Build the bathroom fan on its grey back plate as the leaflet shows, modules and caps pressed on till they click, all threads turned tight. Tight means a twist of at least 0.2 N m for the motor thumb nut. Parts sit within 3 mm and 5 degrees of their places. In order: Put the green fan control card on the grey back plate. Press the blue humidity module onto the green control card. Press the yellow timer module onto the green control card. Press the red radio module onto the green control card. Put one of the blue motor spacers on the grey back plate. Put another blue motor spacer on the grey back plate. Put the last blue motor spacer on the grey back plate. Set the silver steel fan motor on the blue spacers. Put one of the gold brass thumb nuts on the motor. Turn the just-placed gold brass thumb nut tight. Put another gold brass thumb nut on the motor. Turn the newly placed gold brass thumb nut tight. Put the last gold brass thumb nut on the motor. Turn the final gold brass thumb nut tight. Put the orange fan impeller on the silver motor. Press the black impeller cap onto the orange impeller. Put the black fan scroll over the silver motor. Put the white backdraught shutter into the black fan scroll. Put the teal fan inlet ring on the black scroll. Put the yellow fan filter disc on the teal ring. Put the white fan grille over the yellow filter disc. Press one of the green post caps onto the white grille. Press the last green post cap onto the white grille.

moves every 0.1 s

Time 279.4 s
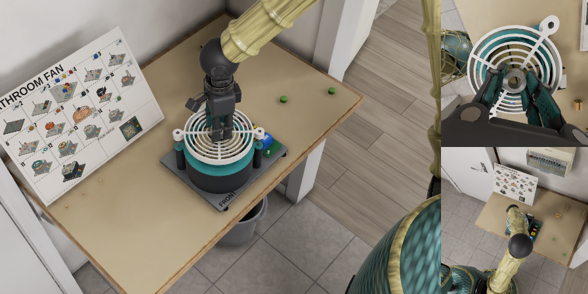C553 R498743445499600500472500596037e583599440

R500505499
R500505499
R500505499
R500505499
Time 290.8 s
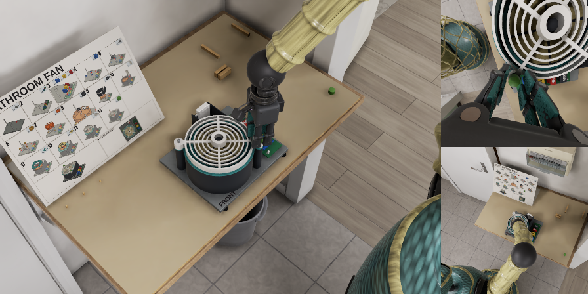C553 R524751446500600500472500596028e595596441

R500491499e510498500
R501483501500500500505e517496498
R506478506e527495499
R512478513e532497502
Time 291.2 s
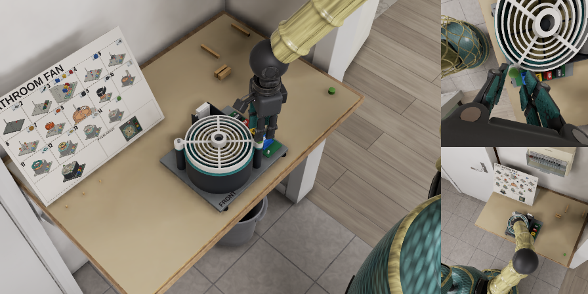C553 R525744448499600500472500596033e603595440

R521489524e534502508
R528501533e532507513
R532511538e528510516
R533517539e524512517
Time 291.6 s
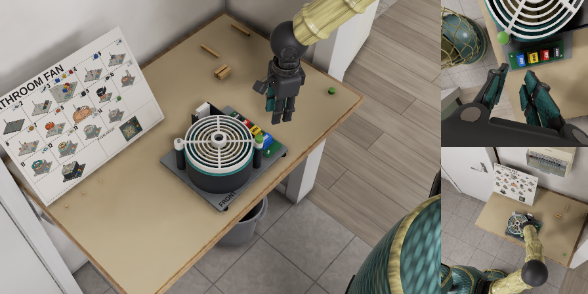C553 R538745462499600499472500596033e617598446

R533519539e522513517
R534519540e521514517
R534520540e521514516
R534520539e511509510
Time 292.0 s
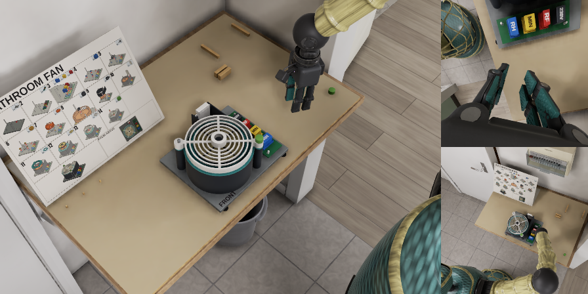C553 R553754480499600499472501596033e628605454

R534519539e495501502
R533519538e484497499
R532519539e481499501
R533519540e487504506
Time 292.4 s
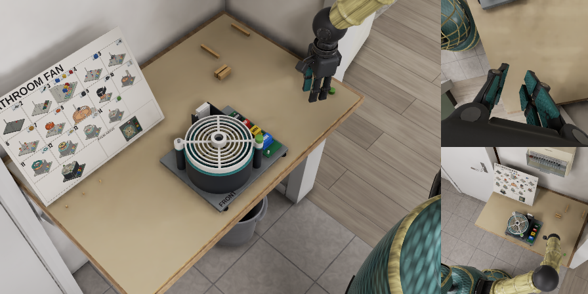C553 R567762497499600499472501596033e626606456

R534519541e493508510
R534519539e501513514
R530520535e499514516
R526522530e498516517
